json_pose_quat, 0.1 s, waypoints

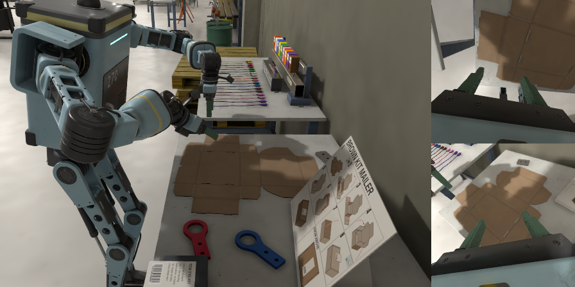R 408 -113 216, 52 55 -65, 76 -65 6, 80. L 394 217 158, 0 -6 -100, 1 -100 6, 80. Base. Camera 522 -1150 725, -7 88 -47, 100 8 1
{"right": {"position": [0.408, -0.113, 0.216], "rotation": [0.148, -0.820, -0.393, -0.389], "gripper": 0.080}, "left": {"position": [0.394, 0.217, 0.158], "rotation": [0.031, 1.000, 0.005, 0.000], "gripper": 0.080}, "base": [0.000, 0.000, 0.000]}

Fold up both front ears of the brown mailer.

{"right": {"position": [0.403, -0.131, 0.157], "rotation": [0.117, -0.955, -0.195, -0.191]}, "left": {"position": [0.387, 0.203, 0.135], "rotation": [0.003, 1.000, 0.000, 0.002]}, "base": [0.000, -0.001, -0.001]}
